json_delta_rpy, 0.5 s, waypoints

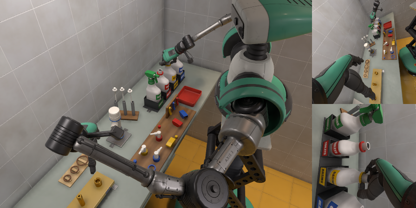R 408 -482 993, 21 -48 -85, 85 52 -8, 20, tips 17 22 107, 17 70 108, 6 43 68, -10 41 60, -22 40 54. L 438 422 1259, 0 1 -100, -35 94 0, 96, tips 15 12 123, 21 -106 124, 4 -106 125, -13 -107 122, -28 -104 102. Base. Camera 156 784 1823, 19 -72 -67, -97 -24 -2

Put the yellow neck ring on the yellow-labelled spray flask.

{"right": {"position": {"x": 0.1, "y": 0.0, "z": 0.1}, "grip": 0.27, "thumb": {"thumb_x": -0.6, "thumb_y": -4.9, "thumb_z": 0.5}, "index": {"index_x": -0.5, "index_y": 5.5, "index_z": 0.1}, "middle": {"middle_x": 0.0, "middle_y": 0.0, "middle_z": 1.6}, "ring": {"ring_x": 0.0, "ring_y": 1.1, "ring_z": -0.5}, "little": {"little_x": 0.1, "little_y": 0.0, "little_z": 1.0}}, "left": {"position": {"x": 0.2, "y": 0.1, "z": -0.1}}, "base": {"forward": 0.1, "left": 0.1, "turn_left": 0.0}}
